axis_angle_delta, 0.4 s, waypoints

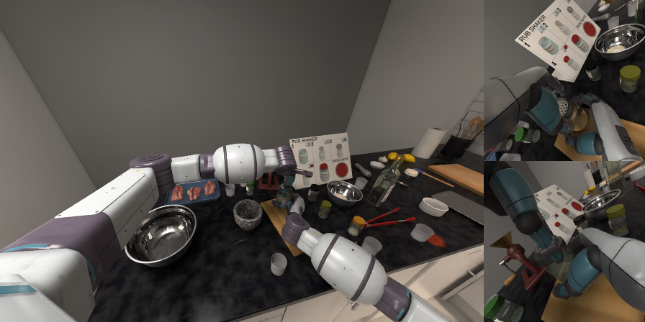R 786 60 954, 62 65 -45, 72 -69 1, 79, tips 21 8 153, 30 107 155, 6 108 154. L 787 50 1030, 0 0 -100, -100 6 0, 62, tips 22 -17 153, 30 -97 154, 6 -100 154. Base. Camera 135 33 1554, 80 31 -51, 37 -93 0

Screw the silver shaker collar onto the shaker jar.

right position: 0.0 0.0 0.0; gripper: 7.9; thumb: 0.0 0.0 0.0; index: 0.0 0.0 0.0; middle: 0.0 0.1 0.0
left position: -0.1 0.2 -0.1; rotation: -0.83 -0.42 0.37 0.2; gripper: 4.7; thumb: 0.2 -3.8 -0.9; index: -0.1 2.2 -0.4; middle: 0.1 1.8 -0.4
base: 0.0 0.0 0.0
